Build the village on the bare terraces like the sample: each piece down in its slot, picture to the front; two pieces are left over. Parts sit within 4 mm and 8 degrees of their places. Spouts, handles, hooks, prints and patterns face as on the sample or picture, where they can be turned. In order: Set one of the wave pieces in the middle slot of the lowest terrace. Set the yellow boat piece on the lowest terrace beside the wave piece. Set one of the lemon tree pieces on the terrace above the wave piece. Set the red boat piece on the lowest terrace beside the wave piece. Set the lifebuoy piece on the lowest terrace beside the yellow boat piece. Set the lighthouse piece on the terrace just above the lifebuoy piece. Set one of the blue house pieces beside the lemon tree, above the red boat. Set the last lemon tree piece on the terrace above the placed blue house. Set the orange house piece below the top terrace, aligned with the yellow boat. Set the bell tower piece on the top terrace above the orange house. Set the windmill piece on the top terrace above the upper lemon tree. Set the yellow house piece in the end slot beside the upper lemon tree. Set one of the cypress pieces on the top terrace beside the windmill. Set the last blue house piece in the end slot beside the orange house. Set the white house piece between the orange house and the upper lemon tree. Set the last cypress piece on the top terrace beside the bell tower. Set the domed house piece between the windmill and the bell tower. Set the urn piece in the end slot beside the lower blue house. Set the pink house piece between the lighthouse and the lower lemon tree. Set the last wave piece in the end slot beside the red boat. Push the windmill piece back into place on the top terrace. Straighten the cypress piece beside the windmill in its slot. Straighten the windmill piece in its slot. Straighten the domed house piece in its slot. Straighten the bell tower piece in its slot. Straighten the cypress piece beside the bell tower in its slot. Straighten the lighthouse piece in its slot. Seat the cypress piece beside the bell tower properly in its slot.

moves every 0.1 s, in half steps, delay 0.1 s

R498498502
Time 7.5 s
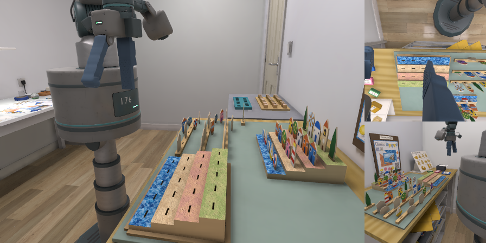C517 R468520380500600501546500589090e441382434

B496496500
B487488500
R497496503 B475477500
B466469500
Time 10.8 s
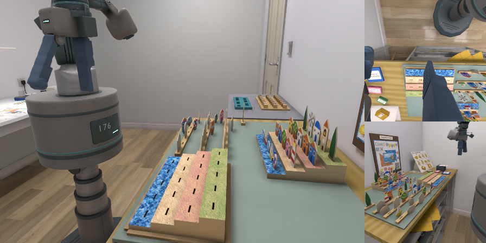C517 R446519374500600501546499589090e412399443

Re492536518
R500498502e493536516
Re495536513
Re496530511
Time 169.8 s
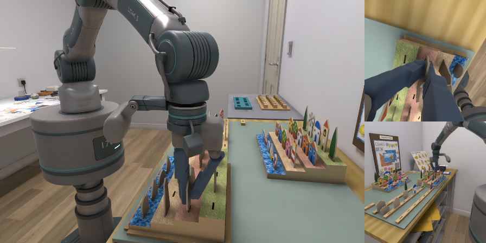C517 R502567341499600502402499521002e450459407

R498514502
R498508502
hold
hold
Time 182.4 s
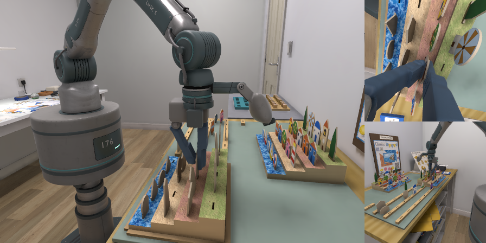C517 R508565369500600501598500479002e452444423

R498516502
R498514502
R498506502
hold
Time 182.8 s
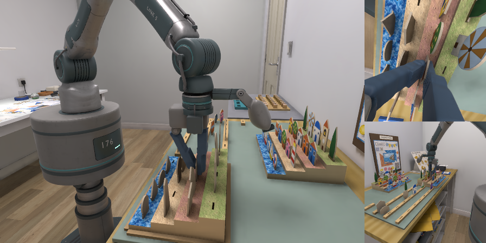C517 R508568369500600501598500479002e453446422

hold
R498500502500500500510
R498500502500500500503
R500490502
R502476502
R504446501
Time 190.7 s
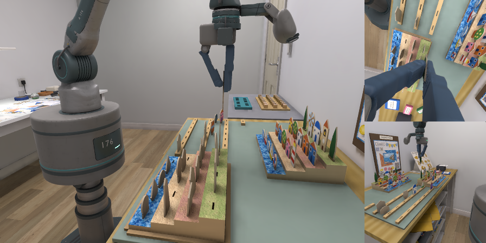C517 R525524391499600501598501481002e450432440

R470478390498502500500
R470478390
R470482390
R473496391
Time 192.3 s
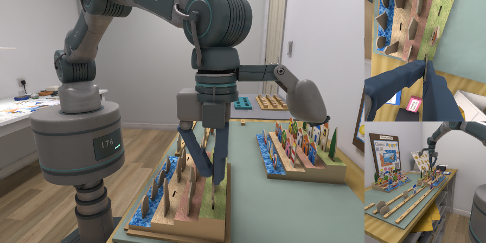C517 R513555338499600501598501480002e454463408

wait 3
R499496504
R499496506
hold
hold
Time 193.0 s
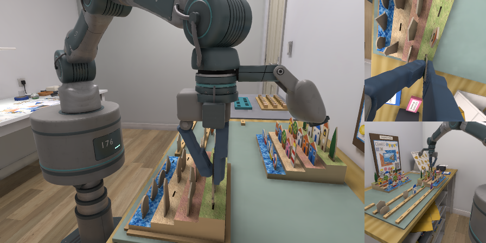C517 R513555339499600501598501480002e454463408

hold
R499502504
R499506504
R499512504
R498514502
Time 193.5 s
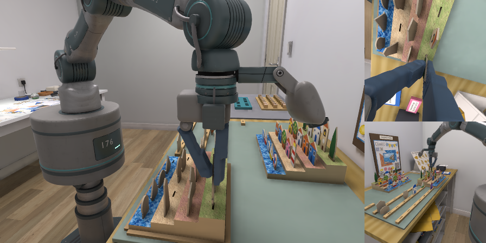C517 R513555339499600501598501480002e455463408

R498516502
R498514502
hold
R499500504
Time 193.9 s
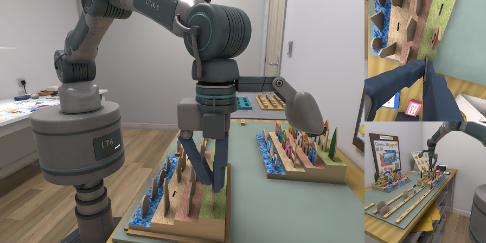C517 R513559339499600501598501480002e455464407

hold
hold
R498498502500500500510
hold
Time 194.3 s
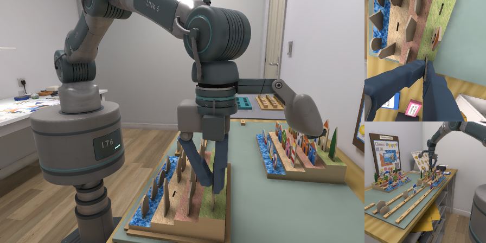C517 R513559339499600500598501480002e455464407

R500498502
hold
R503496503
R501496504500500500493
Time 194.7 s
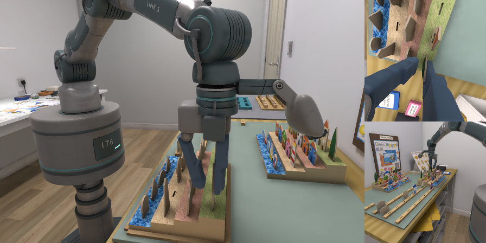C517 R514560339499600501598501480016e455465407

hold
hold
R500488502500500500505
R502470502
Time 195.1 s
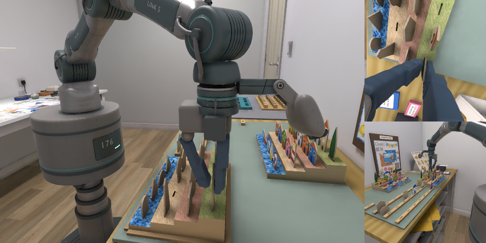C517 R514559339499600501598501480008e455465407

R504440501
R502408502
R501404524
R501430561
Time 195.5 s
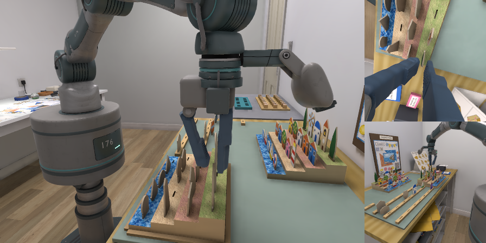C517 R515546338499600501598501480014e455462408

R506464597
R508490613
R507504617
R505510618
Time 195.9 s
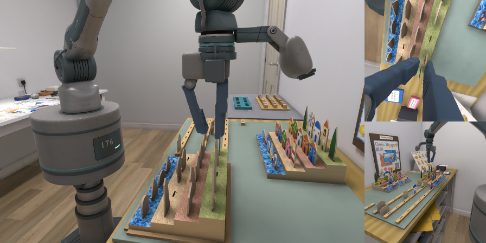C517 R516540357499600500598501480014e452447419

R507510617
R507512619
R507512617
R507512617
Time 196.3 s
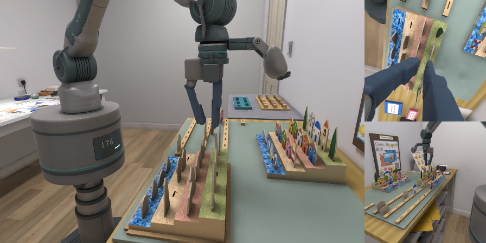C517 R517543381499600500598501480014e451437432

R509512617
R509512617
R507512617
R505512618
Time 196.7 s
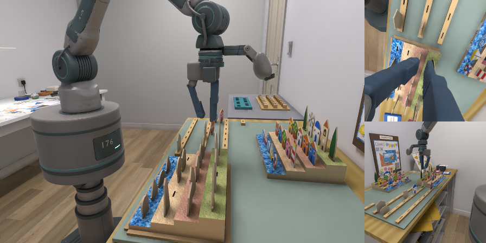C517 R519546404499600500598501480014e450430443

R507512617
R507512617
R506514615
R506516613
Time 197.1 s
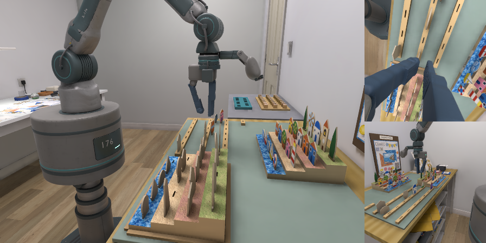C517 R520549428499600500598501480014e450427454

R506522605
R505526589
R501530563
R499530533
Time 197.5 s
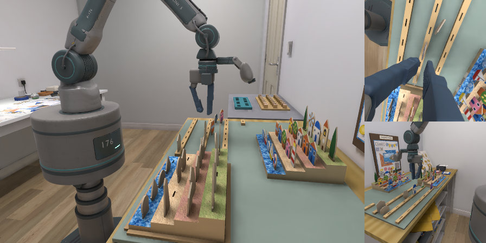C517 R521555448499600499598501480014e452426463

R498524511
hold
hold
R498496500
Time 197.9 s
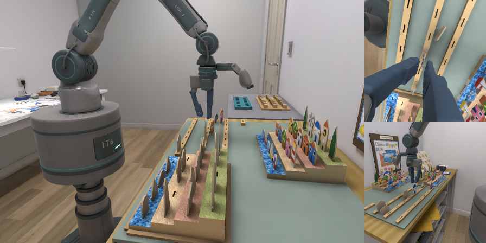C517 R521559451499600500598501480014e455428465

hold
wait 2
R497498497
hold
hold
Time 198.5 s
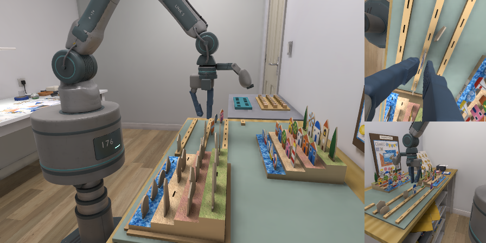C517 R521559451499600500598501480014e455428464

hold
R498508498500500498500
R498522500
R496536501
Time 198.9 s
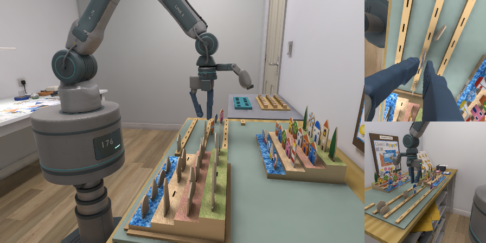C517 R521560450499600500598501480014e455428464

R496544501
R494546499
R494542499
R494528501
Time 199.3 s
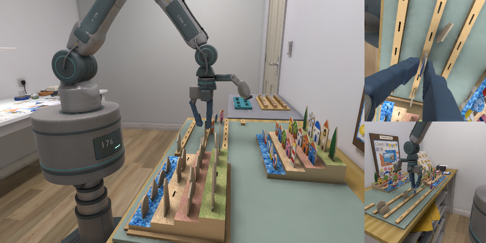C517 R521569451499600500598501480014e460432463

R494514501
R496502501
hold
hold
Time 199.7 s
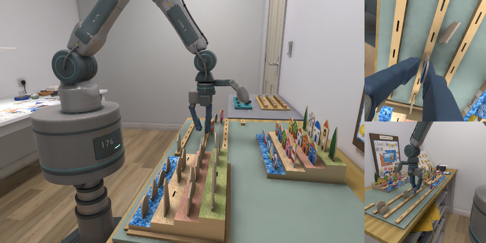C517 R520573451499600500598501480014e462434463

R498498498500500500486
hold
hold
hold
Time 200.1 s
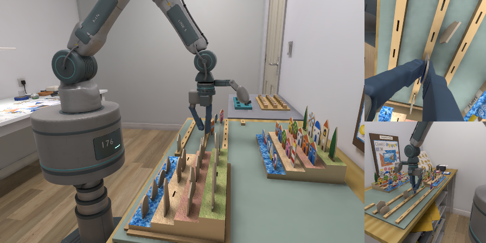C517 R520573451499600500598501480002e462434463

hold
hold
R498492500
R498482500
R498472500
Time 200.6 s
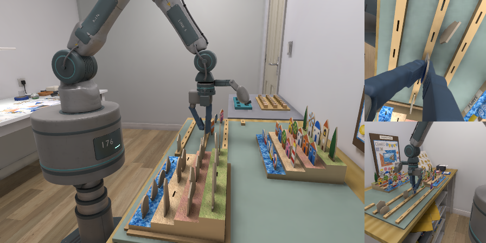C517 R520572451499600500598501480002e462434463

R498464500
R498468500
R498480500
hold
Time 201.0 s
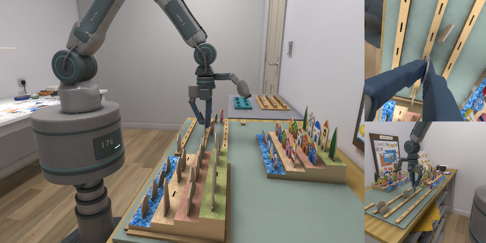C517 R520567451500600500598500480002e459431464

hold
R496482493
R496462480
R497446456
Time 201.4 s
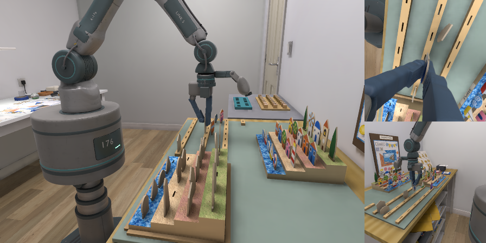C517 R520564450499600500598501480002e458430464

R497444429
R497446411
R496446403
R495446401
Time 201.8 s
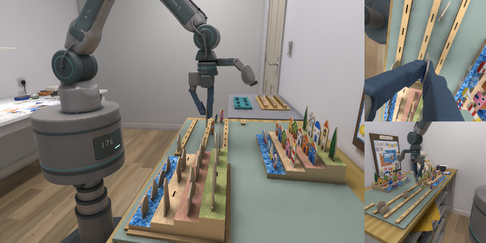C517 R520553436500600501598501480002e452427459

R495448399
R495448399
R495448401
R495448401
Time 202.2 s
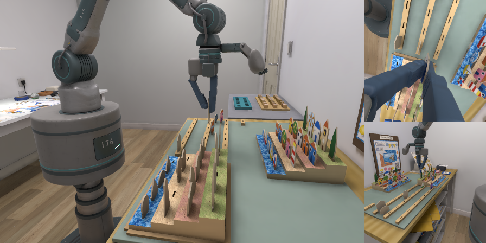C517 R520543415500600501598501480002e449427451

R495448401
R495448401
R498448402
R498448402
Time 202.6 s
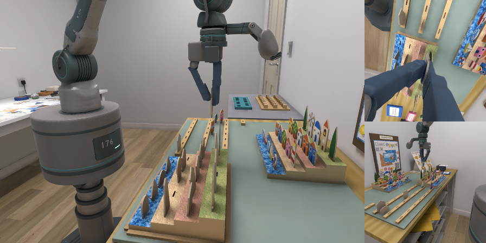C517 R519533395500600501598501480002e447429443

R496450403
R496468405
R496494413
R497542437
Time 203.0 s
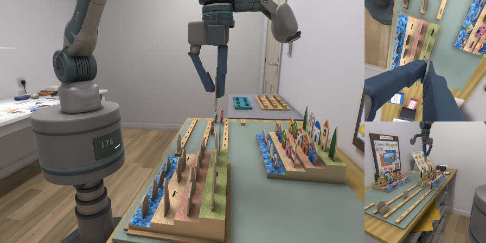C517 R519525375500600501598501480002e448434434

R498582464
R499604484
R499604494
R498594500
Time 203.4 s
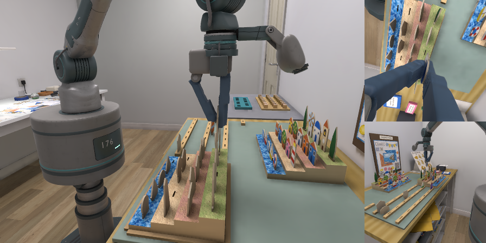C517 R519541367499600501598501480002e452442426

R498578502
R498556502
R498536502
R498516502
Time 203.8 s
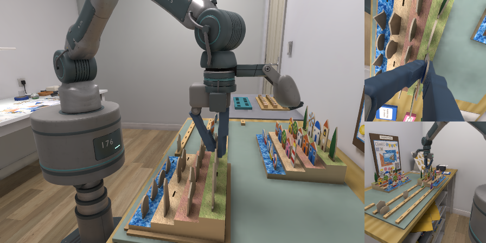C517 R519557367499600501598501480002e456448423

hold
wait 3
R501496504
R501496506
hold
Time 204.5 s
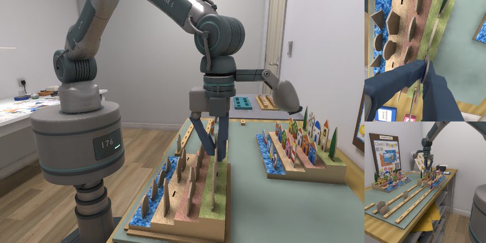C517 R519558367500600501598501480002e456449422

hold
hold
R498500502
R497504503
R497512503
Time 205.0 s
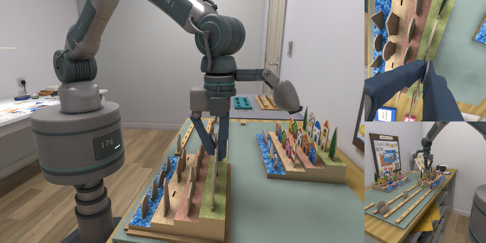C517 R519558367500600500598500480002e457448423

R498516502
R500516502
R500512502
R498506502
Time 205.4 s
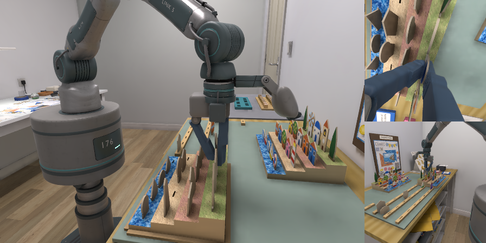C517 R519562367499600501598501480002e457450422

hold
hold
hold
R498498502500500500510
R498498502500500500508
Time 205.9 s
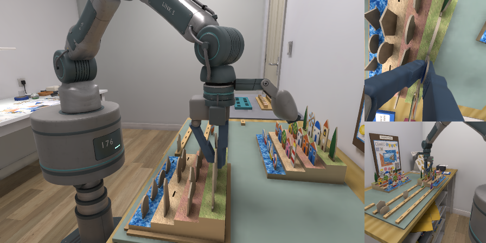C517 R519563367500600500598500480002e458450422

hold
hold
R503488503
R507472503
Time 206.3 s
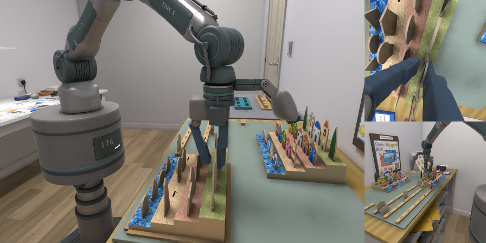C517 R519563367500600501598501480014e458450422

R506446501
R502416502
R501404516500490500500
R503410544500470500500
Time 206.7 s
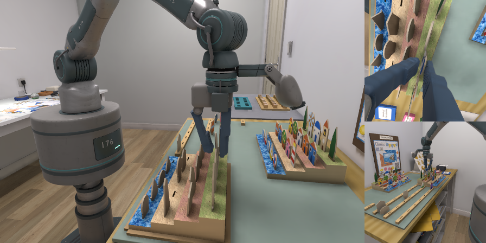C517 R520553367500600501598501480014e456447423

R506440574500448502500
R507470599498432502500
R508494613500422502500
R509506617500414500500
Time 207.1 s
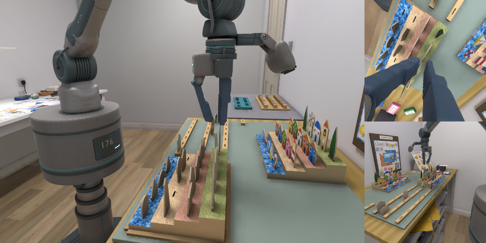C517 R521541380499600500599501512014e453437433

R508512615502408500500
R508514613502404502500
R507514611500404502500
R509512609500404500500
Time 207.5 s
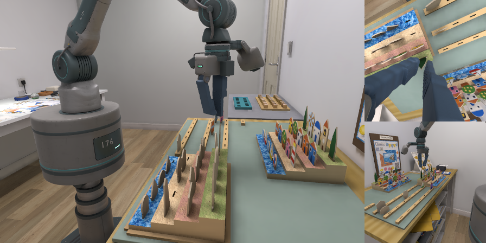C517 R523543403499600500572501569014e452431444

R507512609502402500500
R507512609502402502500
R507514609502402502500
R507514611502404502500
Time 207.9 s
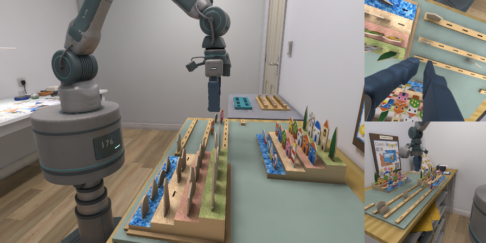C517 R524546425499600499511501599014e452428454

R507514611502406500500
R507516611502408500500
R507520611502414500500
R507528609502422502500
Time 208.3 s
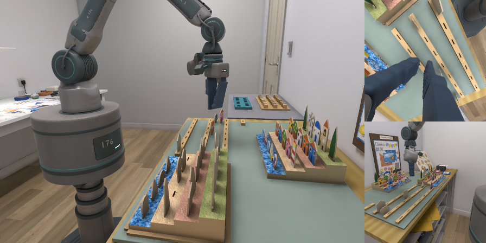C517 R526549447499600499446501584014e453426464

R505540593502434502500
R502550569502448500500
R501550541502468500500
R498540519502486500500
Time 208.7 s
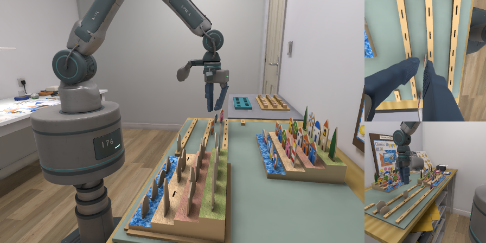C517 R528558466499600499413499550014e458429472

R499524504
R498510498
R498500498
hold
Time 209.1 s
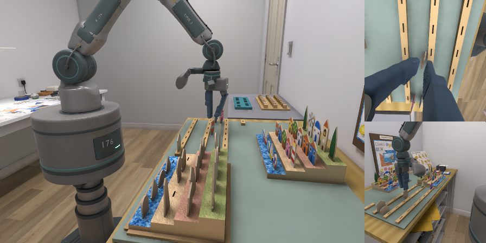C517 R528564469499600500410499544014e461432473

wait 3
R495498497
R495498495
hold
hold
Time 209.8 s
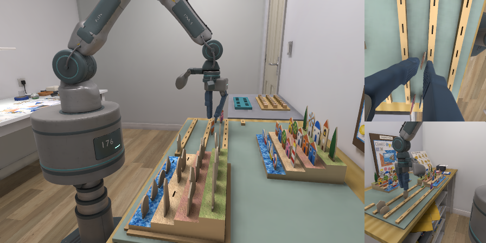C517 R527564468499600500410499544014e461432473

hold
R498508500
R498522500
R498534500
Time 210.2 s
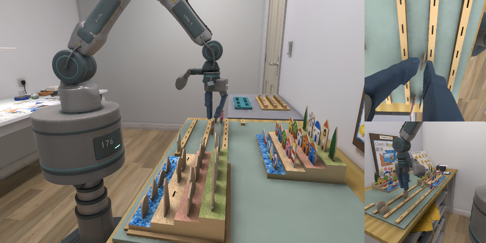C517 R527565468499600500410499544014e462432472

R498538500
R500538498
R502536498
R503524497
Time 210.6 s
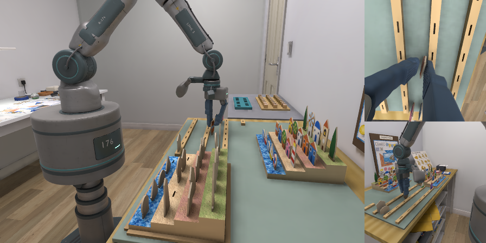C517 R528574468499600500410499544014e466436472

R502514498
hold
hold
hold
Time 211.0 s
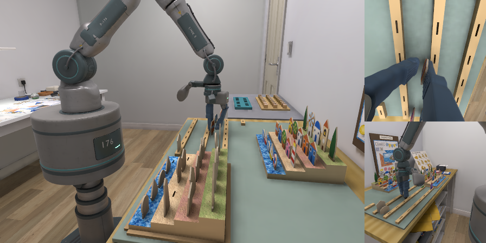C517 R529577468499600500410499544014e469439472

R498498500500500498486
hold
R498496498500500500500
R498496498
